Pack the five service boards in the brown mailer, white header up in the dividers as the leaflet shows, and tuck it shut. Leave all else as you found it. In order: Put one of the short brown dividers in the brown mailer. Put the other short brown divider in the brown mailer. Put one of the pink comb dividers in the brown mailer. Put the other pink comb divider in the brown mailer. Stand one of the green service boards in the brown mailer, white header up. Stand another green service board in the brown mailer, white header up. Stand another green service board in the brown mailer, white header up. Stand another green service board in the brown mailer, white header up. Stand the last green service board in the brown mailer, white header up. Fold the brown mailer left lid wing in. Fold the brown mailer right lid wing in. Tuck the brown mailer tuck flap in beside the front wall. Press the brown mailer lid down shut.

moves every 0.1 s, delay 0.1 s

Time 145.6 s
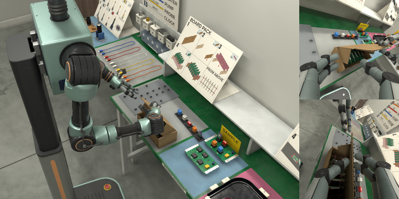C542 R501788550490547588562434543008t500493646i512520647m488516647e434747470 L480791584578556472501454411049t500534645i512468647m488468646e362737573

Rt500516490i500484494m500483493 L553501505486509512500
Rt500519488i500482493m500481492 L554511498486510513500
Ri500486494m500482492 L552517490485510513500
Rm500482492 L547520484486509512500
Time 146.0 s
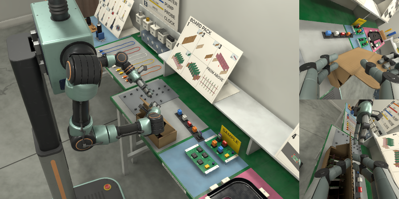C542 R501788550490547587562435543000t500497643i512512644m488511646e434747470 L502793585562560449500436423050t500534645i512467647m488467647e388747585

L540522480488508511500
Rm500482492 L533523479490508510500
L528522479491507508500
L522519480493505507500
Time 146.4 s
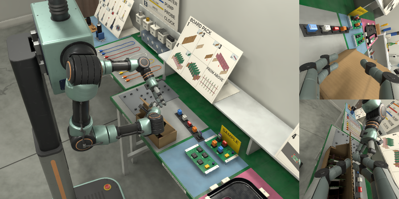C542 R501788550490547587562435543000t500497643i512512644m488511646e434747470 L519803576545558432502423436050t500534645i512467647m488467647e419746588

L519518481494504506500
L513517480496503504500
L506514479
L501509484500500502500
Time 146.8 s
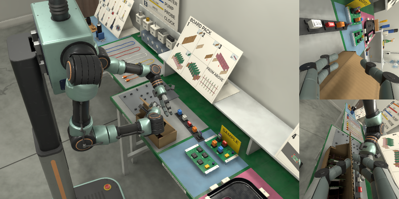C542 R501788550490547588562435543000t500497643i512512644m488511646e434747470 L526811568537554425504418443050t500534645i512467647m488467647e438740590

L499503493500500501500
hold
hold
hold
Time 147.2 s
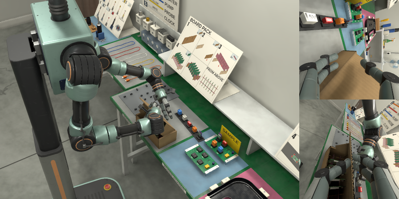C542 R501788550490547588562435543000t500497643i512512644m488511646e434747470 L526812565536555425505418443050t500534645i512467647m488467647e440739588

hold
R501500499504497491500 L495499499500497500500
R501501498508494482500 L491499499500495500500
R499503496512494476500 L492499499
R496504496515496472500 L497498499501499499500
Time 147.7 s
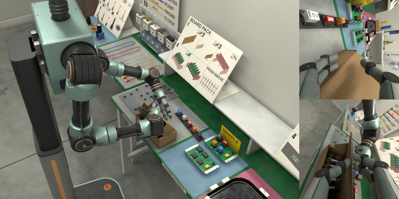C542 R501789550492543590552425541000t500497643i512514645m488510645e434747469 L524813565539555426507418443050t500534645i512467647m488467647e435741587

R494506496516497470500t500517490i500483493 L499499499501500499500
R493508495515498470500 L499499499501501498500
R493510495513499472500i500481492m500486493 L498499499
R494511496511499476500 L497499499501501498500
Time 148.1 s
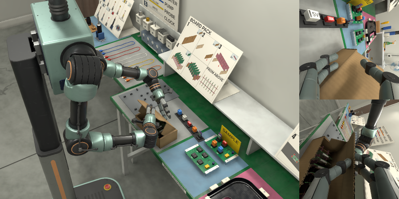C542 R500790549500527596519405526000t500497643i512516645m488508645e430746464 L524812565540555427507419442050t500534645i512467647m488467647e434742586

R495512497509499479500 L497499499501502498500
R496512498508500482500 L497500498501502498500
R498513499506500485500i500478491 L498500498501502498500
R499514500505500487500 L497499499501502498500
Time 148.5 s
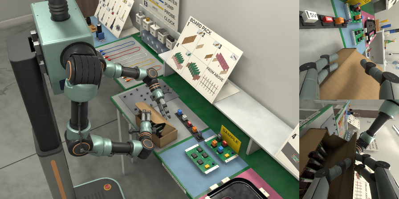C542 R498796547505509599485402509000t500497643i512517646m488507645e433747464 L523812564540555427502420441051t500534645i512467647m488466647e433742585

R501513501504500489500 L497499499501501498500
R503512503502500492500 L497499499501501498500
R505512505501500495500i500481492 L497499499501502499500m500503499
R506512505 L497500499501502499500m500504499
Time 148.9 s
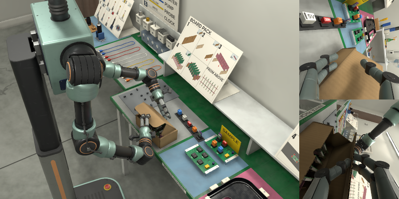C542 R498801547506501600471404503000t500497643i512515645m488509645e439748466 L523812564541555427498421439051t500534645i512467647m488465647e432743585

R504508504i500484494m500483492
Lm500505499
Ri500487495m500481491
hold
